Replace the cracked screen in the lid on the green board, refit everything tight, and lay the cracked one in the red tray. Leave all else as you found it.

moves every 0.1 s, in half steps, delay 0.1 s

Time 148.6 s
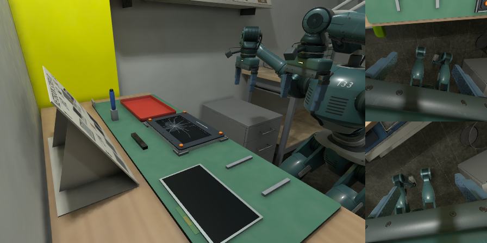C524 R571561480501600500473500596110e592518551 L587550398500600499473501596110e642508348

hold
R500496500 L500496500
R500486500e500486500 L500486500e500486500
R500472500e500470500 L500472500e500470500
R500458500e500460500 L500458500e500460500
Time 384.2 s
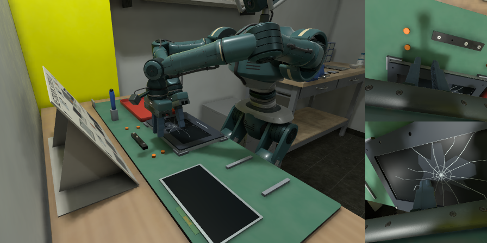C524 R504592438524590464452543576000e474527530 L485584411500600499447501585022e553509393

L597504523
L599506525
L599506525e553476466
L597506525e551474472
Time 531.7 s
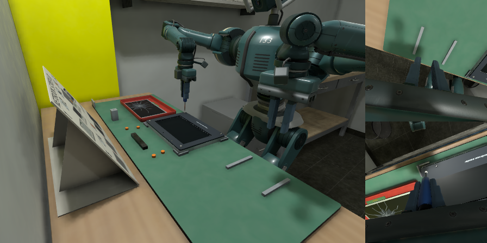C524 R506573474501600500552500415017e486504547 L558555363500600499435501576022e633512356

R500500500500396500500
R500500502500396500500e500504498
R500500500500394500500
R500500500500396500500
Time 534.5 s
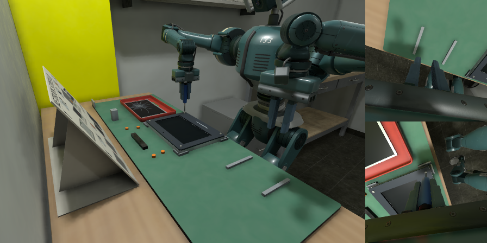C524 R506574474501600500597499523017e485508547 L559555364500600499435501576022e633512356

R498510502500608500500e500500502
R498510502500608500500e500500502
R498510502500608500500e502498496
R498510500502608500500e500496496
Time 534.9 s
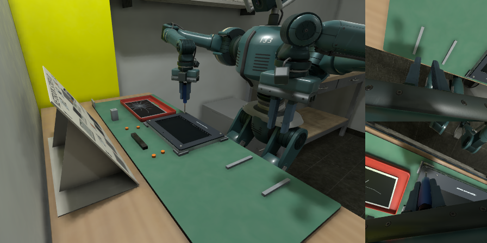C524 R506574474501600499589498455017e486508547 L559555363500600499435501576022e633512356

R500510502502606500500e500496496
R500510502500606500500e502496496
R500510502500608500500
R500510502500608500500
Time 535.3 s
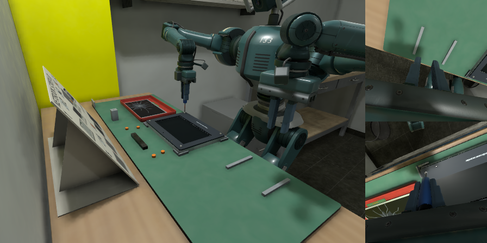C524 R506574474501600500531499405017e486506547 L559555363500600499435501576022e633512356

R500510500502606500500
R500510500502608498500
R500510500500608498500e500496500
R500510502498600500500e502492500
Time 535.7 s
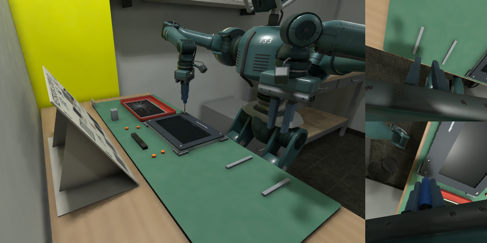C524 R506574474501600500455501411017e486506546 L559555364500600499435501576022e633512356

R500510500500562500500
R500510500500524500500
hold
hold
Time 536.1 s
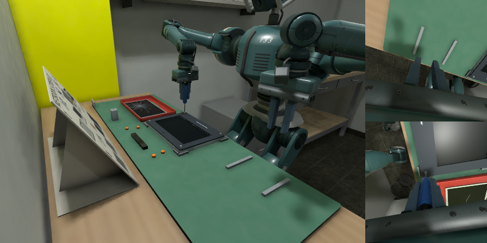C524 R506574474501600500419501441017e486504546 L559555363500600499435501576022e633512356

R500500500500502498500
R500490500500494498500
R500488500500458500500
R500494500500418500500
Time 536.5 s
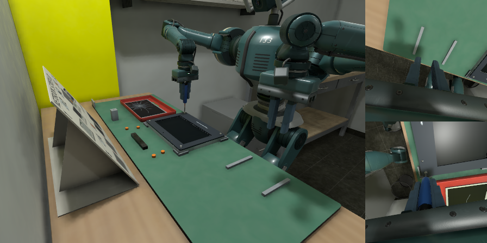C524 R506574474501600500420501440017e486504546 L558556363500600499435501576022e633512356

R500500500500400500500
R500500500500396500500e500502500
R500500502500396500500
R500500500500396500500
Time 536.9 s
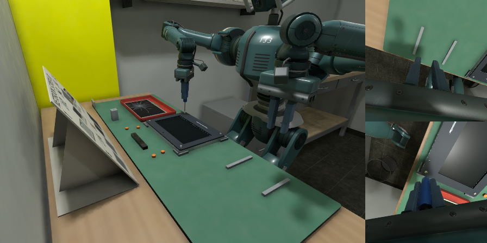C524 R506573474501600500477500403017e486505547 L558555363500600499435501576022e633512356

R500500500500396500500
R500500500500396500500
R500500500500396500500e500500500
R500500500500396500500
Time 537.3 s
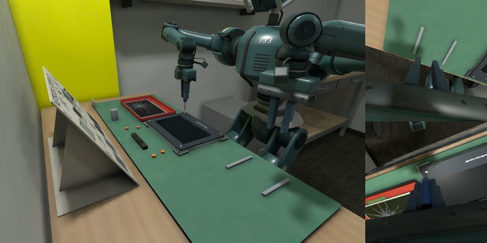C524 R506573474501600500552500415017e486507547 L558555363500600499435501576022e633512356

R500500500498394500500
R500500500500394500500
R500500500500396500500
R500500500500396500500e500502500
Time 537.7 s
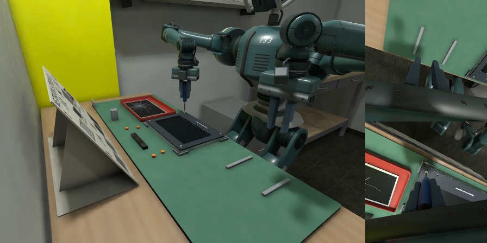C524 R506573474501600500599499487017e485509547 L558555364500600499435501576022e633512356

R500500500500396500500
R502500500500394500500
R502500500500394500500
R500500500500396500500e500502500
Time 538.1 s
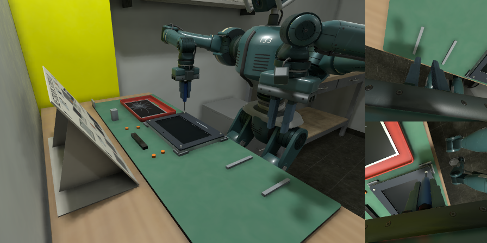C524 R506573474501600500579499561017e485510547 L558555363500600499435501576022e633512356

R500500500500396500500
R500500500500396500500
R500500500500394500500
R500500500500394500500e500502498
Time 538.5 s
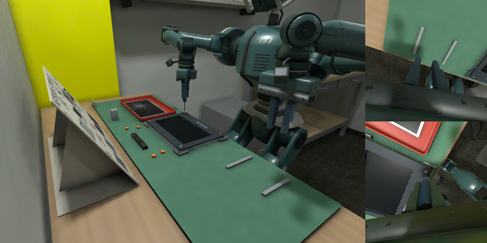C524 R506573474501600500523500597017e485511547 L559555363500600499435501576022e633512356

R500500500502396500500
R500502500500404500500
R500512500500438500500
R500520500500484500500
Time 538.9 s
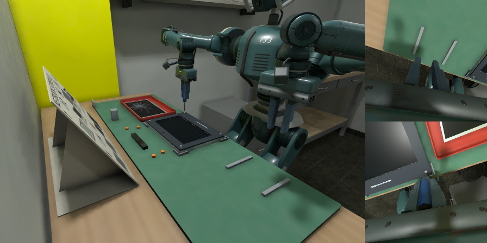C524 R506573474501600500449501586017e485512547 L559555363500600499435501576022e633512356

R500514500500540500500
R498508500500584500500e500498502
R498508500500602500500e500496502
R498508500500606500500e500498500
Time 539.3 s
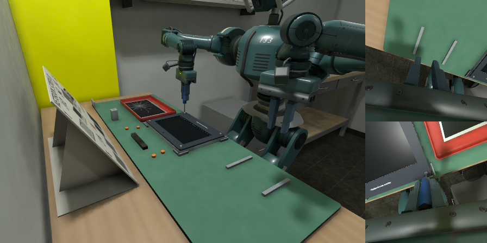C524 R506575474501600500478501597017e485513547 L559555364500600499435501576022e633512356

R498508500500608500500e500498500
R498508500500608500500e500498500
R498508500500606500500e502496496
R498508500502606502500
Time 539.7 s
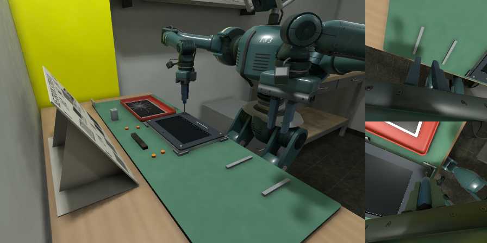C524 R506575474502600500545500589017e485512547 L559555363500600499435501576022e633512356

R498508502502608502500
R498508502500608500500
R498508502500606500500
R500508502500608500500e500496500
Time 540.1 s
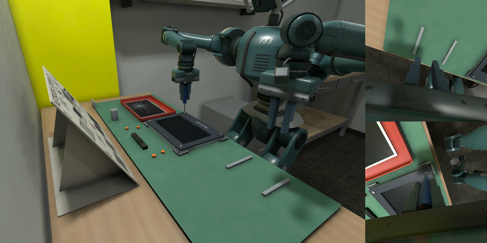C524 R506575474501600500598499522017e485511547 L559555363500600499435501576022e633512356

R500508502500608500500e502492496
R500506502502606500500
R500506502502606500500
R500506502500608500500
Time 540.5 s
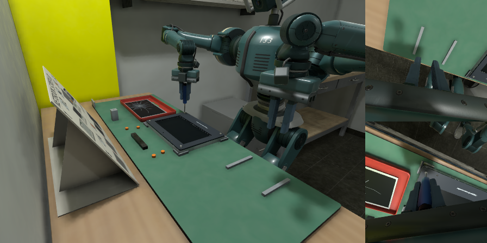C524 R506575474501600500585499447017e485510547 L559556363500600499435501576022e633512356

R500506502500608500500
R500506502500606498500e502492498
R500506500500606498500
R500506500502608500500
